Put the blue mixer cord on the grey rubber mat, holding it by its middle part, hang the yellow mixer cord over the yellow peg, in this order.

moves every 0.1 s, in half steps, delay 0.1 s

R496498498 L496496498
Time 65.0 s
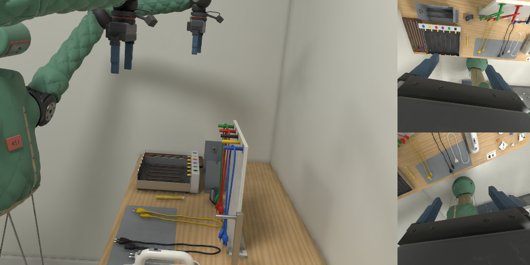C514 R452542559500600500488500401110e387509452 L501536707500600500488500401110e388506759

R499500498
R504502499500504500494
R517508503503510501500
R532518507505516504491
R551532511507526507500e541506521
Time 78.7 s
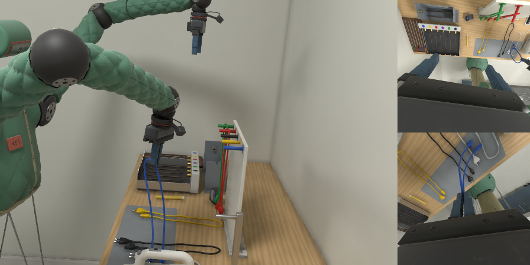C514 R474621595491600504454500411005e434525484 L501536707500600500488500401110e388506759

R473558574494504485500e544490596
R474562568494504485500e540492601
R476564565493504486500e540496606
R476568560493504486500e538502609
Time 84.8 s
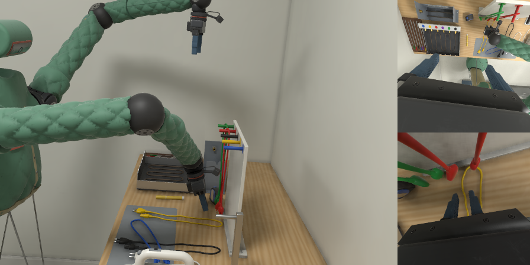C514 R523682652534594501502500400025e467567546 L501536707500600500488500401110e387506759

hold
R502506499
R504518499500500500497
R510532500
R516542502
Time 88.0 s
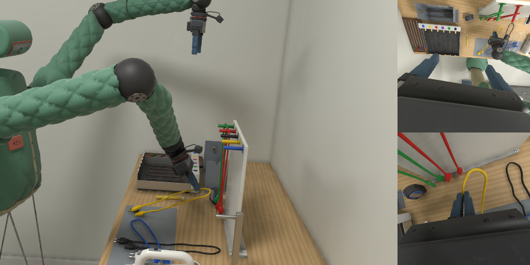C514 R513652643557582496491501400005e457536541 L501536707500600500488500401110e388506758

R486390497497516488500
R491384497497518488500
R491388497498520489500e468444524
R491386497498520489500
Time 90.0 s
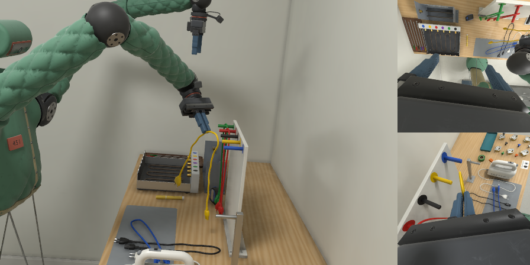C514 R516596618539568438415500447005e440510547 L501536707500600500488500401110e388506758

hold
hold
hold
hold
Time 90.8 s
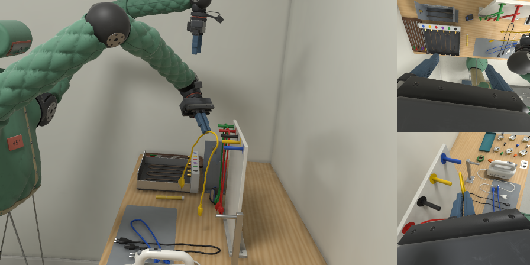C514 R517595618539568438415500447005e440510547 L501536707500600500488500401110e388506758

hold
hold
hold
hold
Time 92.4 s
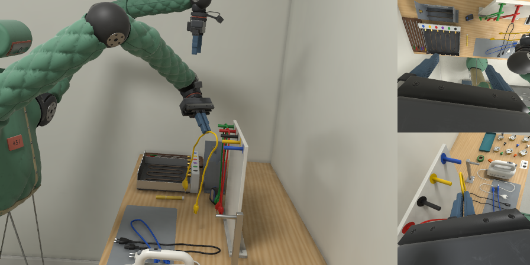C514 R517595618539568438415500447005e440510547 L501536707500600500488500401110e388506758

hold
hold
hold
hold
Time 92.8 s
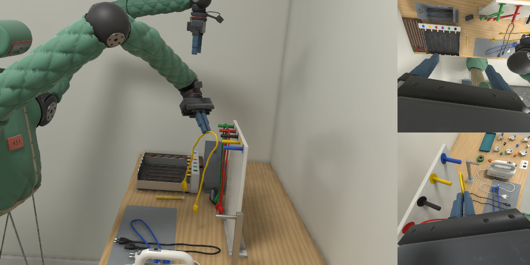C514 R517595618539568438415500447005e440510547 L501536707500600500488500401110e388506758

hold
hold
hold
hold
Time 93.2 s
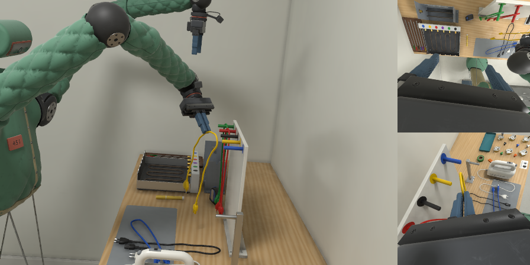C514 R517595618539568438415500447005e440510547 L501536707500600500488500401110e388506758

hold
hold
hold
hold
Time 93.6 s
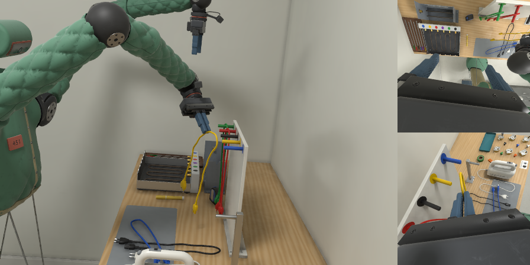C514 R517595618539568438415500447005e440510547 L501536707500600500488500401110e388506758

hold
hold
hold
hold
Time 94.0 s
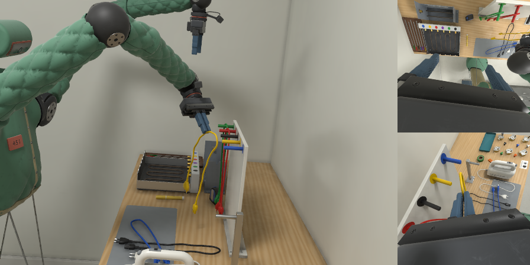C514 R517595618539568438415500447005e440510547 L501536707500600500488500401110e388506758

hold
hold
hold
hold
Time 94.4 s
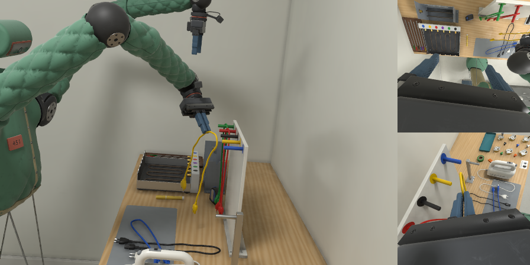C514 R517595618539568438415500447005e440510547 L501536707500600500488500401110e388506758

hold
hold
hold
hold
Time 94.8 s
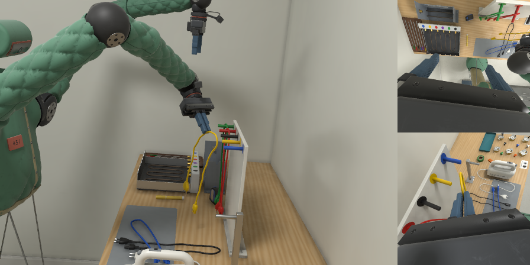C514 R517595618539568438415500447005e440510547 L501536707500600500488500401110e388506758

hold
hold
hold
hold
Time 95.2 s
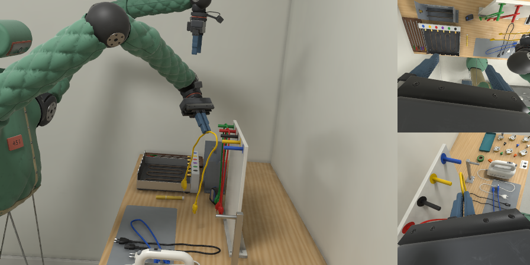C514 R517595618539568438415500447005e440510547 L501536707500600500488500401110e388506758

hold
hold
hold
hold
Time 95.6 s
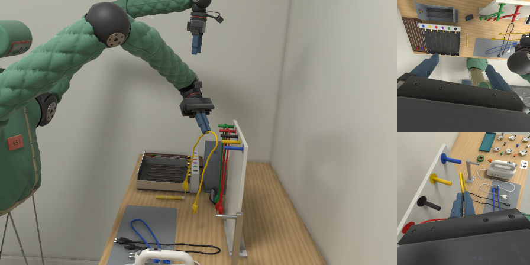C514 R517595618539568438415500447005e440510547 L501536707500600500488500401110e388506758

hold
hold
hold
hold
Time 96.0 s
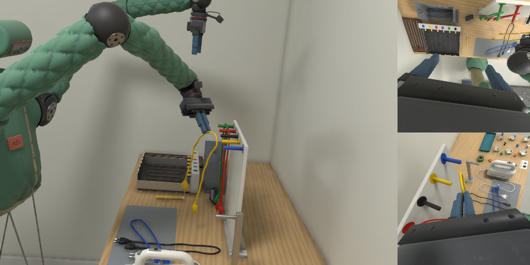C514 R517595618539568438415500447005e440510547 L501536707500600500488500401110e388506758

hold
hold
hold
hold
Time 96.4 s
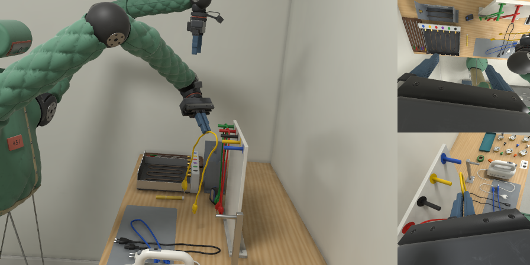C514 R517595618539568438415500447005e440510547 L501536707500600500488500401110e388506758

hold
hold
R503498501
R511500502
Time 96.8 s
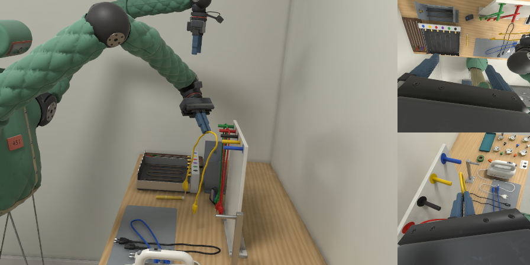C514 R517595618539568438415500447005e440510547 L501536707500600500488500401110e388506758

R527502504
R539502505
R547500505e522532533
R546498500
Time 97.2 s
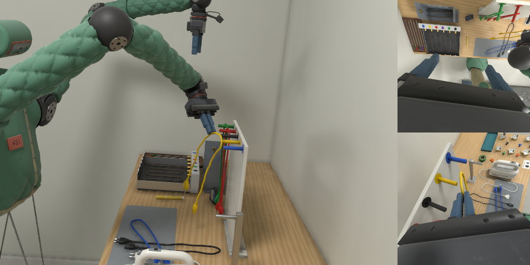C514 R524597619538568438415499447005e443514550 L501536707500600500488500401110e388506758

R542498501
R533504499
R520508501
R508512502
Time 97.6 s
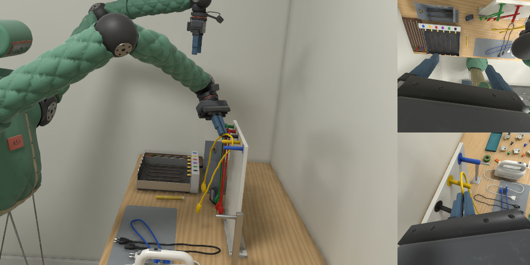C514 R533598619539568438415500447005e445517553 L501536707500600500488500401110e388506759

R501508502
R499504498
hold
hold
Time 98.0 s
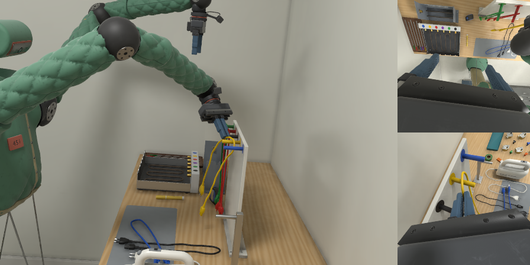C514 R534600620539568438415500447005e446518553 L501536707500600500488500401110e388506759

hold
hold
hold
hold
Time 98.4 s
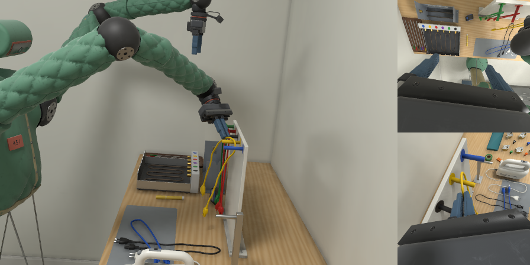C514 R534600620539568438415500447005e446518553 L501536707500600500488500401110e388506759

R496496498500500500515
hold
hold
hold
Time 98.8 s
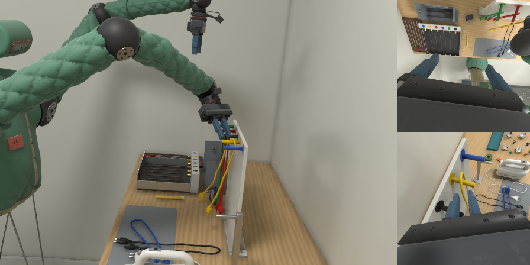C514 R534600620539568438415500447020e446518553 L501536707500600500488500401110e388506759

hold
R496496501
R493492504
R486482512
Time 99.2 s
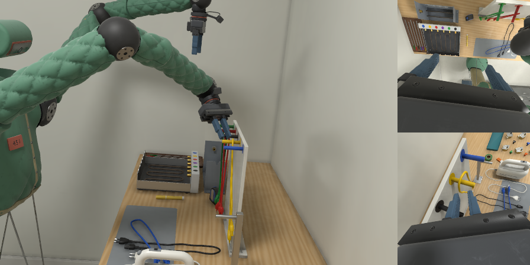C514 R533600620539568438415500447020e446518554 L501536707500600500488500401110e388506758

R477470520
R457466522
R435468518
R417470513e480476509
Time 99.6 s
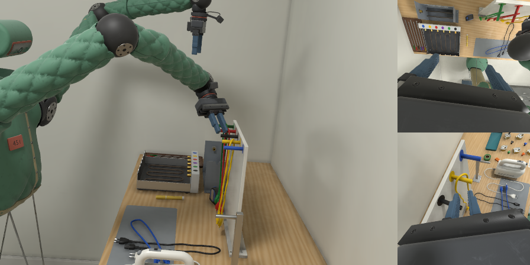C514 R527594625539568438415500447020e442514555 L501536707500600500488500401110e388506759

R406470511e476470507
R407474510e479474505
R411476507
R433482504500502500500
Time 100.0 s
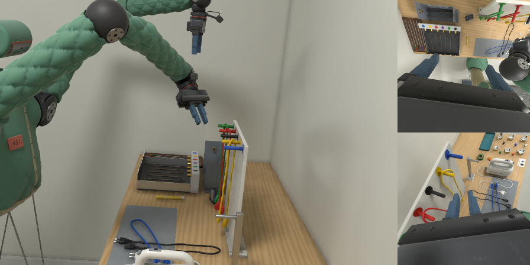C514 R508589628540568438416500446020e435505553 L501536707500600500488500401110e388506758

R458488502
R481494501
hold
R496498498
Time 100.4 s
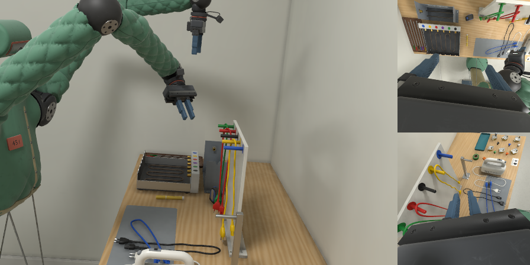C514 R500587628539568438415500447020e433503553 L501536707500600500488500401110e388506758

hold
hold
hold
hold
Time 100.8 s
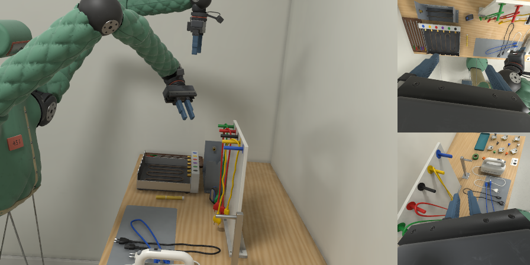C514 R500587628539568438415500447020e433503553 L501536707500600500488500401110e388506758

hold
hold
hold
hold
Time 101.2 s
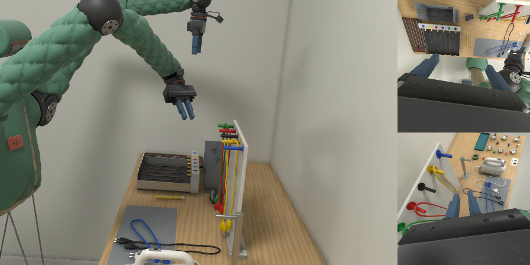C514 R500587628539568438415500447020e433503553 L501536707500600500488500401110e388506758

hold
hold
hold
hold
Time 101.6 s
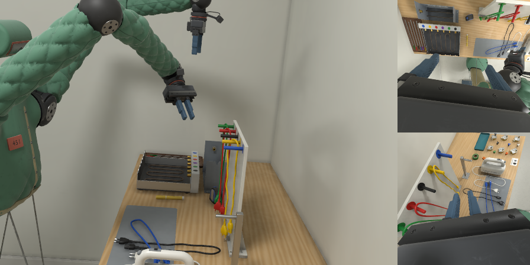C514 R500587628539568438415500447020e433503553 L501536707500600500488500401110e388506758

hold
hold
hold
hold
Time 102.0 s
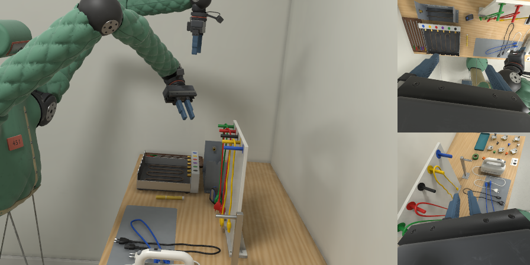C514 R500587628539568438415500447020e433503553 L501536707500600500488500401110e388506758

hold
hold
hold
hold
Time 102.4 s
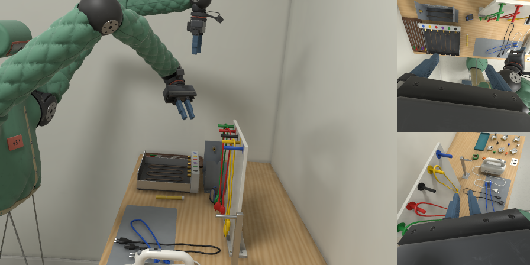C514 R500587628539568438415500447020e433503553 L501536707500600500488500401110e388506758

hold
hold
hold
hold
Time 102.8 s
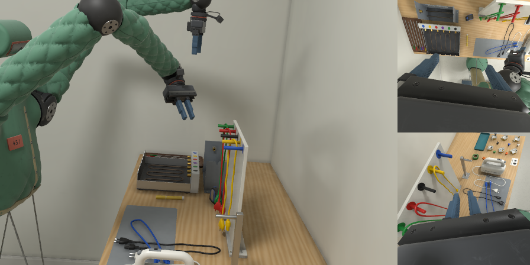C514 R500587628539568438415500447020e433503553 L501536707500600500488500401110e388506758

hold
hold
hold
hold
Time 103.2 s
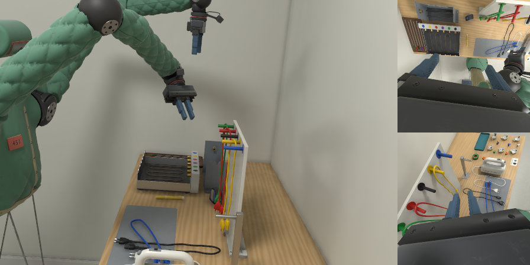C514 R500587628539568438415500447020e433503553 L501536707500600500488500401110e388506758

hold
hold
hold
hold
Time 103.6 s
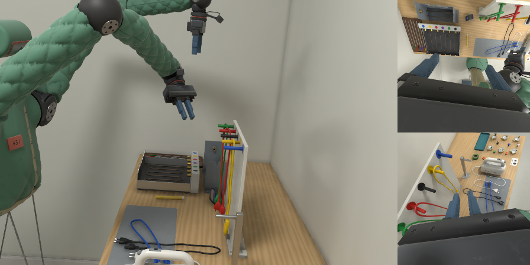C514 R500587628539568438415500447020e433503553 L501536707500600500488500401110e388506758

hold
hold
hold
hold
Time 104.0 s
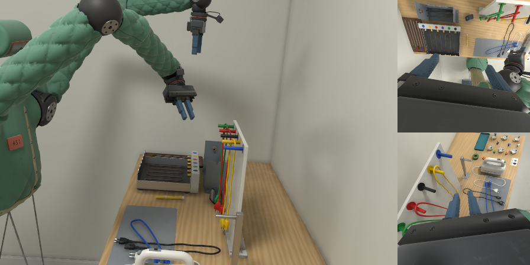C514 R500587628539568438415500447020e433503553 L501536707500600500488500401110e388506758

hold
hold
hold
hold
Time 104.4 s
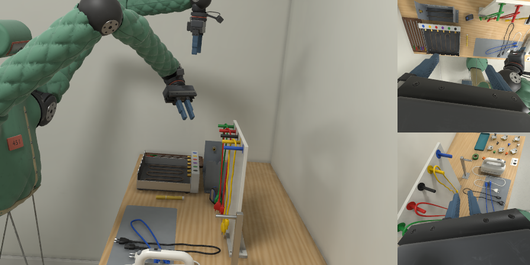C514 R500587628539568438415500447020e433503553 L501536707500600500488500401110e388506758

hold
hold
hold
hold
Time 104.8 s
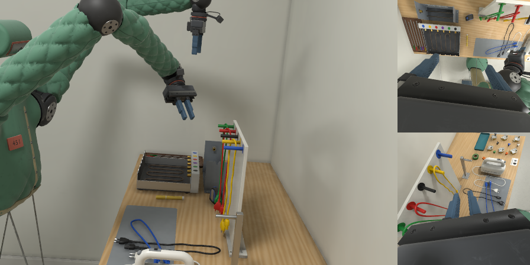C514 R500587628539568438415500447020e433503553 L501536707500600500488500401110e388506758

hold
hold
hold
hold
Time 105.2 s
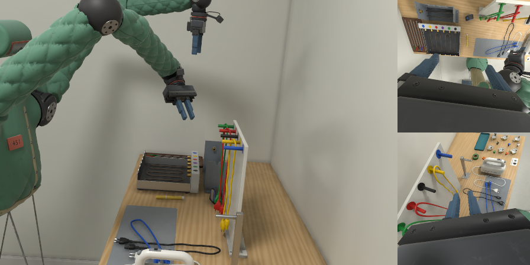C514 R500587628539568438415500447020e433503553 L501536707500600500488500401110e388506758

hold
hold
hold
hold
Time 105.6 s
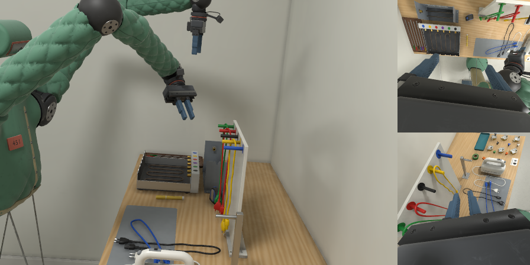C514 R500587628539568438415500447020e433503553 L501536707500600500488500401110e388506758

hold
hold
hold
hold
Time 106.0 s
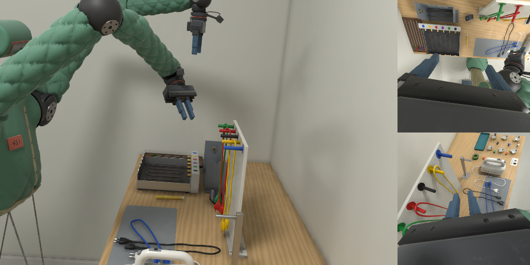C514 R500587628539568438415500447020e433503553 L501536707500600500488500401110e388506758

hold
hold
hold
hold
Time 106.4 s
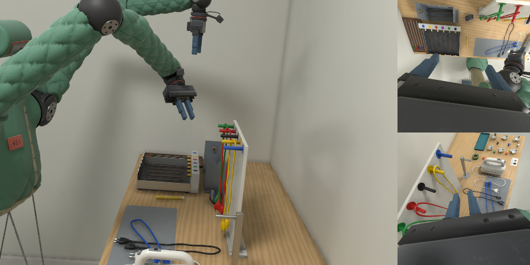C514 R500587628539568438415500447020e433503553 L501536707500600500488500401110e388506758

hold
hold
hold
hold
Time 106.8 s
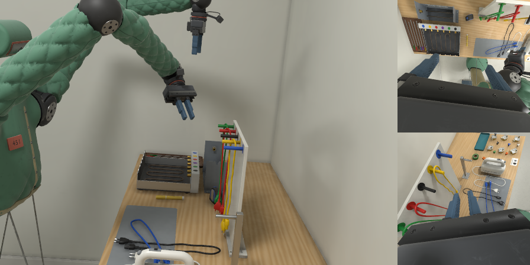C514 R500587628539568438415500447020e433503553 L501536707500600500488500401110e388506758

done
